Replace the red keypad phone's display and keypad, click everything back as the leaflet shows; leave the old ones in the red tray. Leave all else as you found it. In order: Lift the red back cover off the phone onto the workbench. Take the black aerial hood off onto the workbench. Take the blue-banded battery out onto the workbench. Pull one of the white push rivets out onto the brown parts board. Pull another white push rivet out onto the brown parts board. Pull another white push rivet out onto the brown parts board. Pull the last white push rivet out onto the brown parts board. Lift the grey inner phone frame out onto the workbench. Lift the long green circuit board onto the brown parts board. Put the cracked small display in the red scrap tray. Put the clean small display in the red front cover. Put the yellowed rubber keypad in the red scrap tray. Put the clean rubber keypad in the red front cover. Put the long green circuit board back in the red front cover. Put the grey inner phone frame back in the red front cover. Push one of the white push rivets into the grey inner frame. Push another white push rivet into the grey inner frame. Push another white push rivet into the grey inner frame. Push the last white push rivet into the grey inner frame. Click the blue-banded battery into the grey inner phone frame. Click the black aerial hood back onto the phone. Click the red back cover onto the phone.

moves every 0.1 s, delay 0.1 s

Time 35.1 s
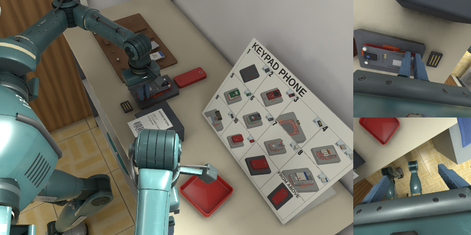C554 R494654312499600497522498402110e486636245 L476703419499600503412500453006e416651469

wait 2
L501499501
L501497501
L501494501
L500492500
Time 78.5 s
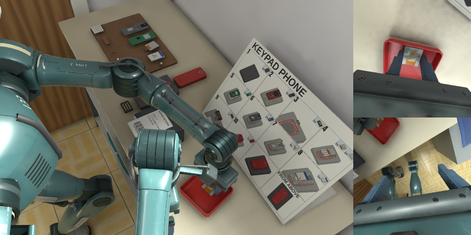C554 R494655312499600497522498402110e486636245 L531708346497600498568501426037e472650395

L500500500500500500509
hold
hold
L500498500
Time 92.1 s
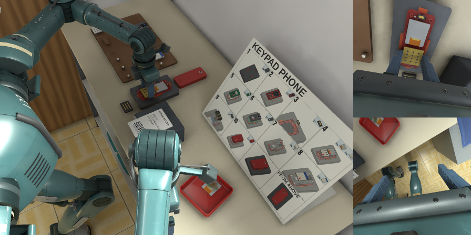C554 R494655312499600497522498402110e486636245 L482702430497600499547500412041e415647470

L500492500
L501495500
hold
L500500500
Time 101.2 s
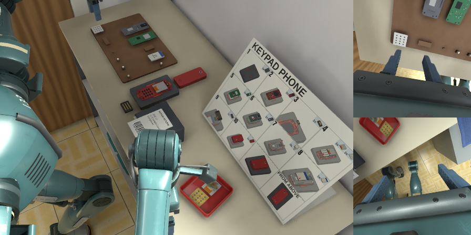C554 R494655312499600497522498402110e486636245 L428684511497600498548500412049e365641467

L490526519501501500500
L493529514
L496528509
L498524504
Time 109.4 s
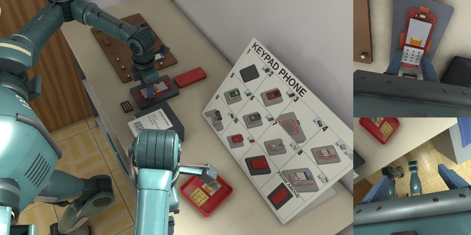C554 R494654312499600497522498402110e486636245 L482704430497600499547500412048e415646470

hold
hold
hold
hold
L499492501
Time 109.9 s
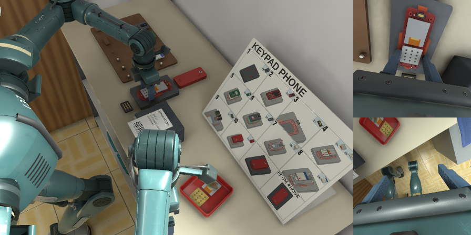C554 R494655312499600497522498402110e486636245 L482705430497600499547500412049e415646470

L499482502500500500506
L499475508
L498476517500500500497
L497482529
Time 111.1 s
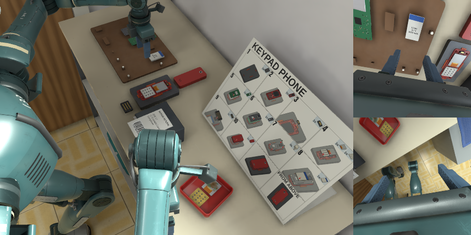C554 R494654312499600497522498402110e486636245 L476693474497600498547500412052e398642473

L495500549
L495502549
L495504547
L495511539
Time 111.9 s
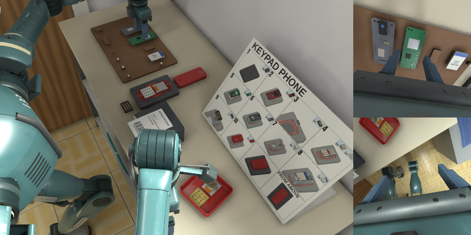C554 R494655312499600497522498402110e486636245 L473701503496600498547500412052e401644472

hold
hold
hold
L499503500
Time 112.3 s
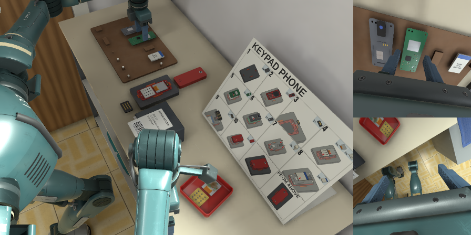C554 R494655312499600497522498402110e486636245 L473702503497600499547500412052e401644472

L499506500
L500507500
L500506500
L500505500
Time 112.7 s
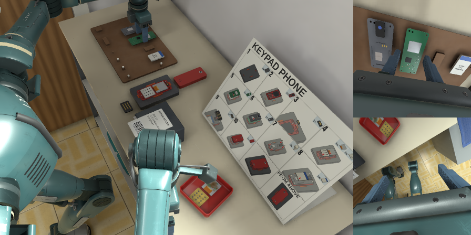C554 R494655312499600497522498402110e486636245 L473704503497600499547500412052e401645472

L500503500
L500502500
hold
L500500500500500500478
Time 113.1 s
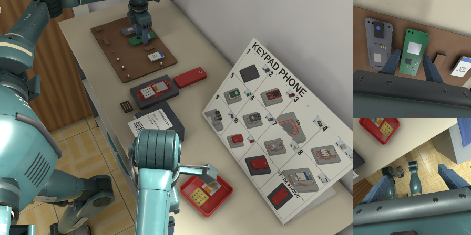C554 R494655312499600497522498402110e486636245 L473705503497600499547500412052e401645472

hold
hold
hold
L500499500
L500496500
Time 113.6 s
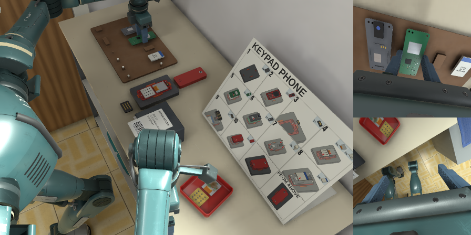C554 R494655312499600497522498402110e486636245 L473705503497600499547500412043e401645472

L500493500
L500491500
L500491500
L500492500
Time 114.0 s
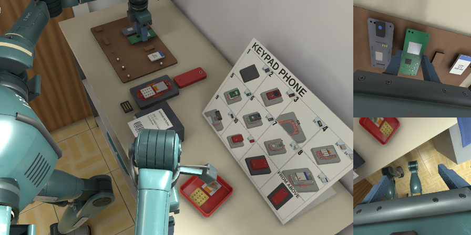C554 R494655312499600497522498402110e486636245 L473702503497600499547500412043e401644472

L500494500
hold
hold
hold
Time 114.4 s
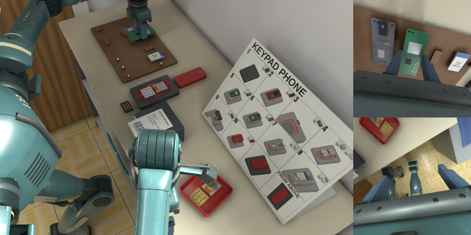C554 R494655312499600497522498402110e486636245 L473700503497600499547500412043e400644472

hold
hold
L500501499
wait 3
L500492499
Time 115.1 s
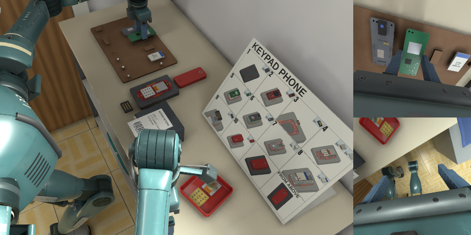C554 R494655312499600497522498402110e486636245 L473700503497600499547500412043e400644472

L501485495
L503482484
L505485472
L508490461
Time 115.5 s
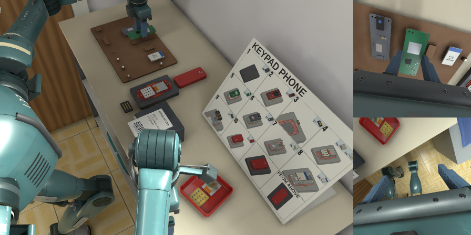C554 R494655312499600497522498402110e486636245 L474694496497600499547501412043e399643473

L510496454e498497501
L512500450e503498501
L513501448e508499500
L512501447e511501499
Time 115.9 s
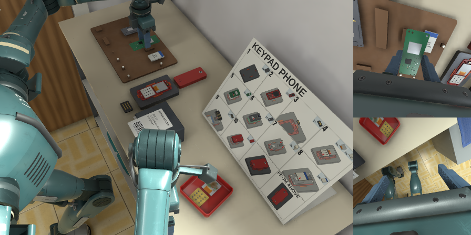C554 R494655312499600497522498402110e486636245 L479693476497600499547501412043e400642473

L510500448e512500500
L510500450e515500498
L511501451e520500497
L511502450e522500497
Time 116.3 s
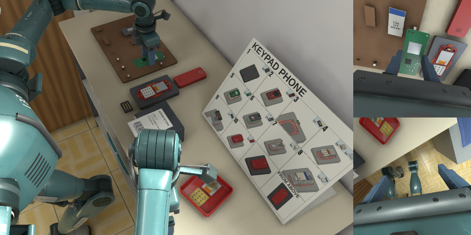C554 R494654312499600497522498402110e486636245 L484693451497600499547501412043e407642472

L509502451
L508506457
L506511467
L504515481
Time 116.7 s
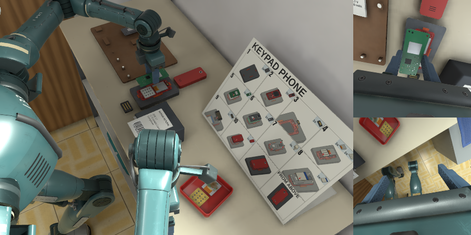C554 R494655312499600497522498402110e486636245 L487696435496600499547501412043e416643469

L503515493
L501510499
hold
hold
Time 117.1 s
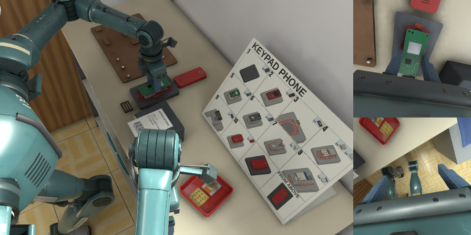C554 R494655312499600497522498402110e486636245 L487700434497600499547500412043e418645469

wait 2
L500503500
L500505501
L500506501
L500506500
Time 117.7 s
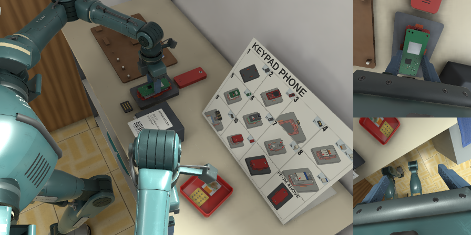C554 R494655312499600497522498402110e486636245 L487702434497600499547500412043e418645469

L500505499
L500503499
hold
hold
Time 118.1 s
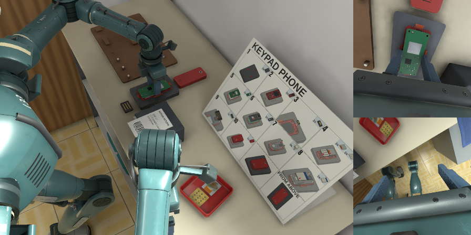C554 R494655312499600497522498402110e486636245 L487703434497600499547500412043e418646469

hold
L500501500
L499503500500500500514
L499503500500500500508
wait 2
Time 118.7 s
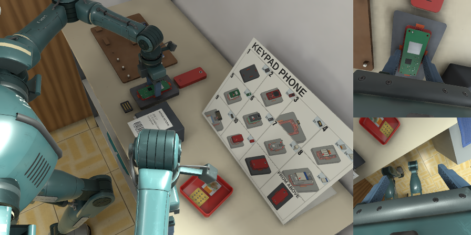C554 R494655312499600497522498402110e486636245 L487704433497600499547500412051e418646469

hold
hold
L500490500
L499480502500500500503
L498476509
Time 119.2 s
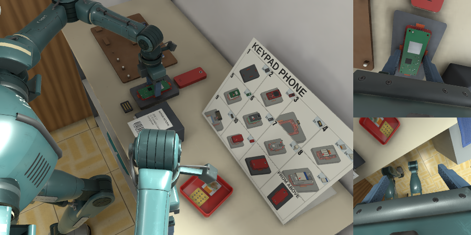C554 R494655312499600497522498402110e486636245 L487701434497600499547500412051e417645469

L495479518
L493484529
L490489539
L487494546
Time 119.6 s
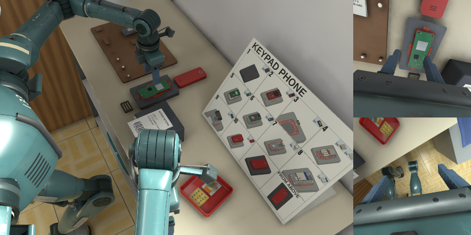C554 R494655312499600497522498402110e486636245 L485693443497600499547500412054e410643471

L486498549
L486500549
L486501549
L487501549
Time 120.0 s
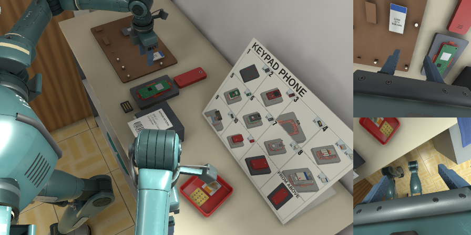C554 R494655312499600497522498402110e486636245 L478692466497600498547500412054e400643473

L488501550
L488500551501500500500
L487500551e493497501
L486500551e496497501
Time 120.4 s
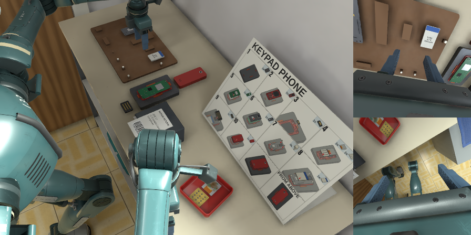C554 R494654312499600497522498402110e486636245 L472692488497600498547500412054e396643473

L485500551e500499501
L486501550e504500501
L487503547e508500501
L489509540e510501500
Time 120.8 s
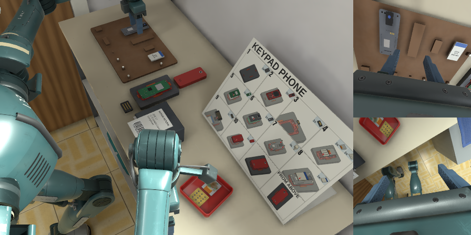C554 R494655312499600497522498402110e486636245 L467693507497600498547500412054e397642473

L493515530e511502500
L497518517
L499517507
L500511502
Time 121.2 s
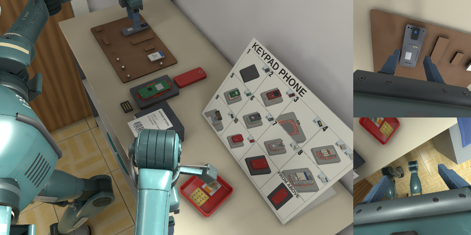C554 R494655312499600497522498402110e486636245 L464699518497600499547500412054e401643472

hold
hold
hold
L501503500
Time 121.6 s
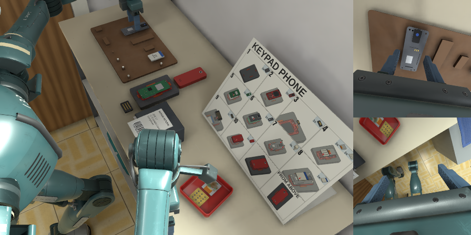C554 R494655312499600497522498402110e486636245 L464701518497600499547501412054e401644472

L501507499
L501509499
L500508500
L501506500
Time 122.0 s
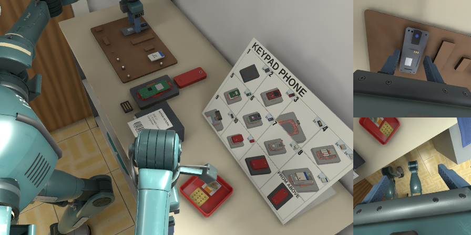C554 R494655312499600497522498402110e486636245 L464704518497600499547501412054e401644472

L500504500
L500502500
hold
L500500500500500500478
hold
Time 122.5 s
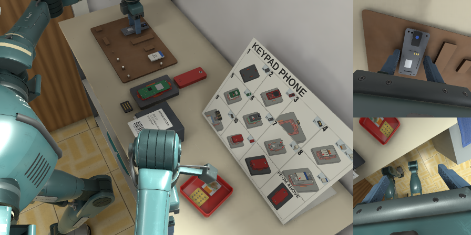C554 R494655312499600497522498402110e486636245 L464705518497600499547501412054e401645472

hold
hold
hold
L500498500
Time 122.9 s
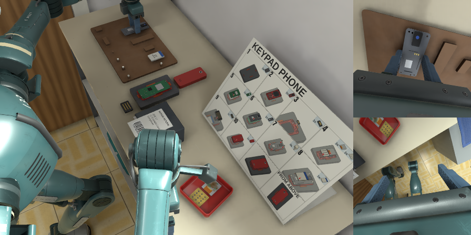C554 R494655312499600497522498402110e486636245 L464705518497600499547501412045e401645472

L500495500
L500492500
L500491500
L500491500
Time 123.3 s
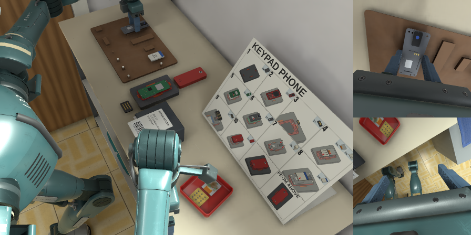C554 R494655312499600497522498402110e486636245 L464702518497600499547501412045e401644472

L500493499
hold
L501499500
hold
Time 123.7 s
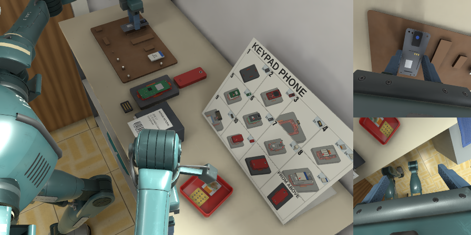C554 R494655312499600497522498402110e486636245 L465700518497600499547501412045e401644472

hold
L500492498
L501483494
L504480483
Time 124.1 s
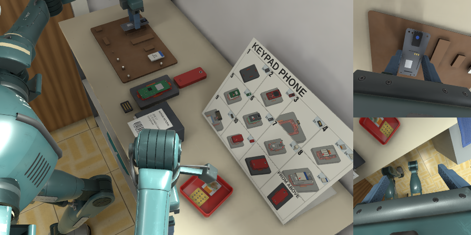C554 R494655312499600497522498402110e486636245 L465696516497600499547501412045e400643472

L508483471
L512491459
L513497451
L514500446
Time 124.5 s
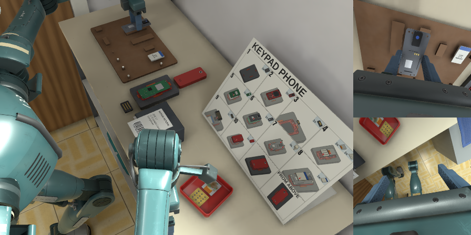C554 R494655312499600497522498402110e486636245 L470692498497600500547501412045e396642473

L513501446
L514501447
L515501447e508498500
L514500446e511498500
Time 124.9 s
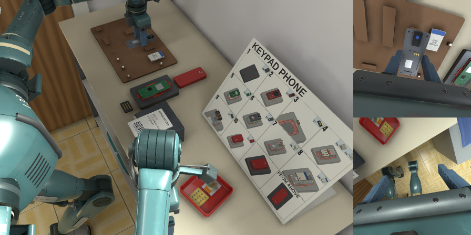C554 R494654312499600497522498402110e486635245 L476693475497600500547501412045e397642473

L513499447e513499500
L513500447e518501500
L514500447e522500498
L514500447e526500497
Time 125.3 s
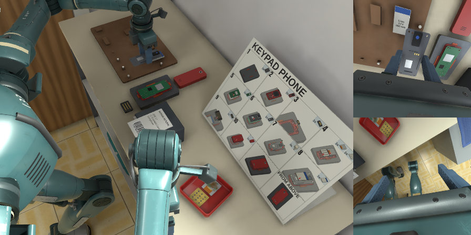C554 R494655312499600497522498402110e486636245 L481692455497600500547501412045e404642472

L513501449e527500495
L511507456e527502494
L510513465e523503494
L506517479
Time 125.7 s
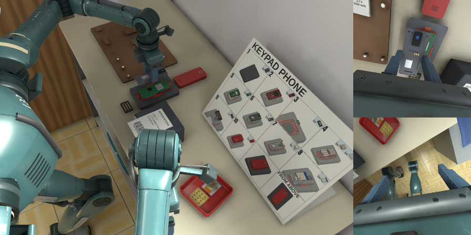C554 R494655312499600497522498402110e486636245 L486696435496600499547501412045e416643470

L503517491
L501511498
hold
hold
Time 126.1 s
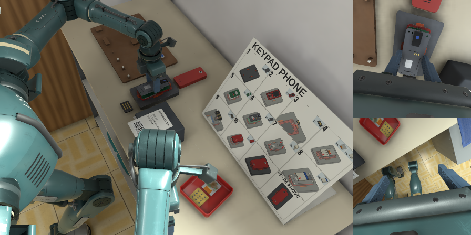C554 R494655312499600497522498402110e486636245 L487700434497600499547501412045e417644469

hold
hold
hold
L501499501
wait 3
L501503499
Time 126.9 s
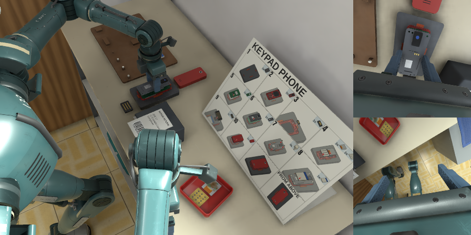C554 R494655312499600497522498402110e486636245 L487700434497600499547501412045e417644469

L502506499
L501507500
L501507500
L500506500
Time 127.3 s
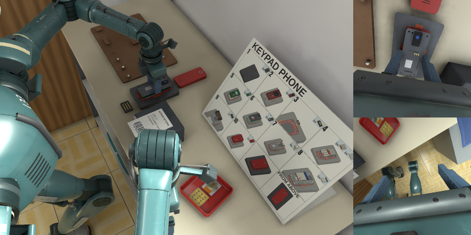C554 R494655312499600497522498402110e486636245 L488702434497600499547501412045e418645469

L500504500
hold
hold
hold
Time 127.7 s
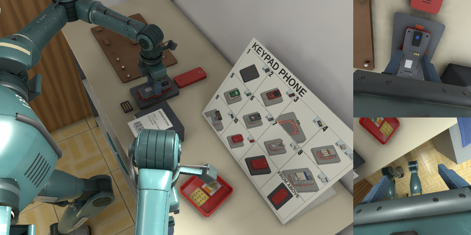C554 R494655312499600497522498402110e486636245 L488703434497600499547501412045e418645469

L499500500
L499501499
hold
hold
